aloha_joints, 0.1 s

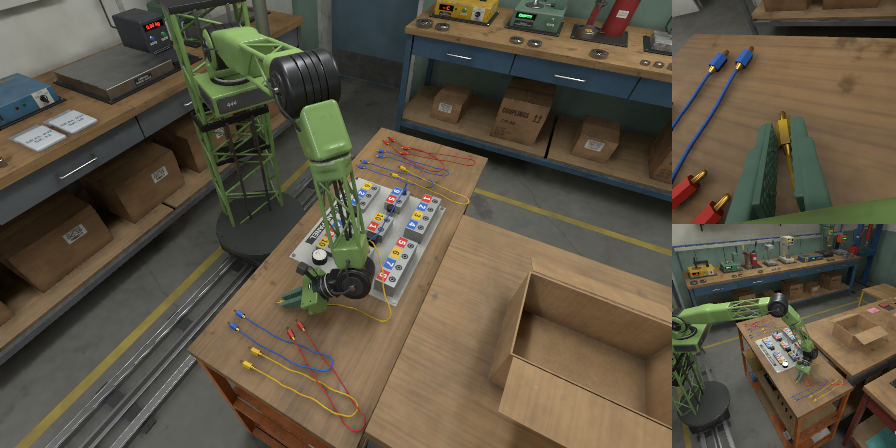R joints 5 74 80 -50 72 -23, 860 -248 10, -48 -69 -55, -82 57 0, 13. Torso joints 816. Base. Camera 1379 -407 883, -57 37 -73, 55 83 0
[0.089, 1.297, 1.395, -0.871, 1.248, -0.407, 0.13, 0.816, 0.000, 0.000, 0.000]

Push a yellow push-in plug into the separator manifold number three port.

[0.089, 1.285, 1.405, -0.869, 1.246, -0.409, 0.00, 0.816, 0.000, 0.000, 0.000]
